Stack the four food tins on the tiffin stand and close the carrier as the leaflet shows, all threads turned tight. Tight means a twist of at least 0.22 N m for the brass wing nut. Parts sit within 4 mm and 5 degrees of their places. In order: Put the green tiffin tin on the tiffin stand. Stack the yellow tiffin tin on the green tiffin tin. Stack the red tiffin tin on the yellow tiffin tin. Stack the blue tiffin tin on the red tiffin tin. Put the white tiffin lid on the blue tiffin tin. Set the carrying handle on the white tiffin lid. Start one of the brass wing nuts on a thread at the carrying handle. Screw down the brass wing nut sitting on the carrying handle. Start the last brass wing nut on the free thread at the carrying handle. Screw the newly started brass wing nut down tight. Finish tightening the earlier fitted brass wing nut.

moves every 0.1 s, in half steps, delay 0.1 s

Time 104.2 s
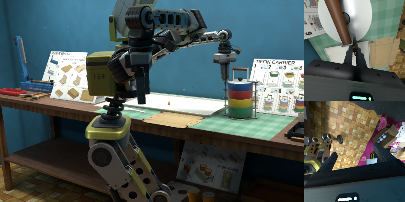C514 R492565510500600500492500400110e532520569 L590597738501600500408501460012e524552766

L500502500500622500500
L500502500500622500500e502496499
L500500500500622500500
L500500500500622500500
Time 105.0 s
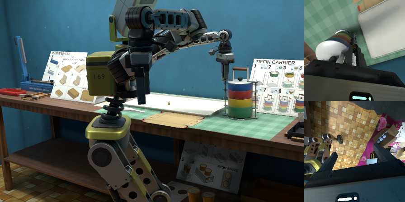C514 R492565510500600500492500400110e532520569 L590597738500600500482500598012e524552766

L500500500500546500500e502494499
L500500500500514500500
hold
hold
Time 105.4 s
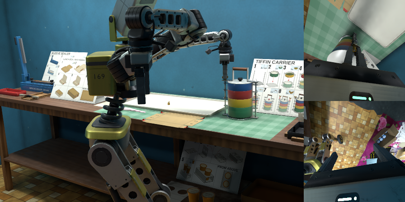C514 R492565510500600500492500400110e532519569 L590597738500600500525500597012e524552766

L500500500500498500525
hold
hold
hold
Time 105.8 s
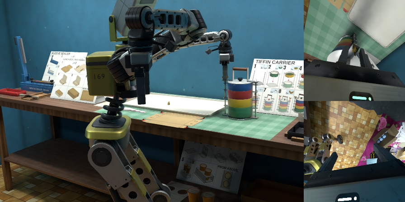C514 R492565510500600500492500400110e532519569 L590597738500600500525500597037e524552766

L498490500
L498470501
L483458516500490500500
L457458539500474500500
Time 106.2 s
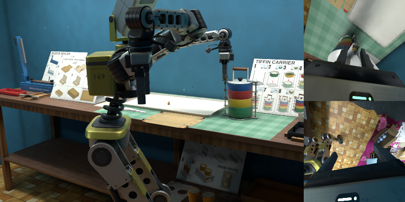C514 R492565510500600500492500400110e532519569 L590593738500600500524500597037e523550766

L435474560500460500500
L422500571500452500500
L417528574500448500500
L420546573500450502500
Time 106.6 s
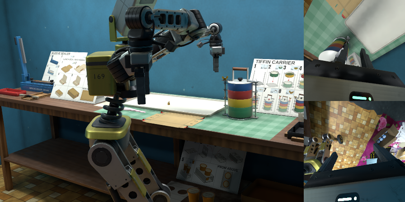C514 R492565510500600500492500400110e532519569 L578589749501600500498500600037e511551773

L422554571500452502491
L423558569500452500500
L423558569500452500500
L425558570500452502500e412512505
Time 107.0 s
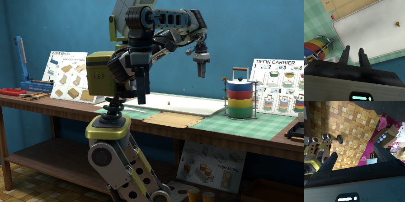C514 R492565510500600500492500400110e532519569 L561600765501600500462500593028e490554779

Re500506500 L425558570500452502500e418514498
L423558569500452500500
L423556569500452500500
L422558571500452500500
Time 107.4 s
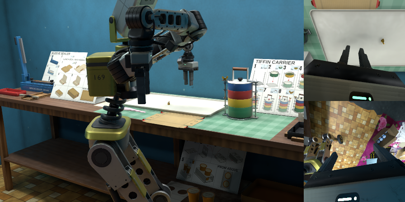C514 R492565510500600500492500400110e532520569 L542614782501600500429501570028e468556779

Re502500500 L425558570500454500500e443504488
L428556566500456500500e455504489
L436548558500460500500e466502489
Re500502500 L447540548502466500500e473504491
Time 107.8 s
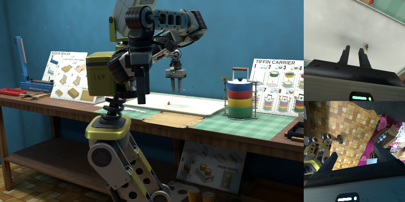C514 R492565510500600500492500400110e532520569 L529625795501600499411501546028e460557777

L462528536502476500500
L473520524500484500500
L484512515500490500500
hold
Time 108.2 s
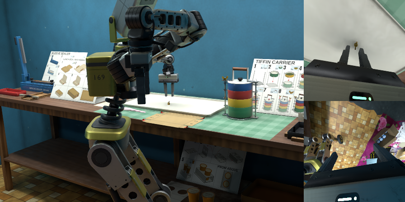C514 R492565510500600500492500400110e532520569 L520632804500600500404500527028e456557776

hold
hold
hold
hold
L500514500
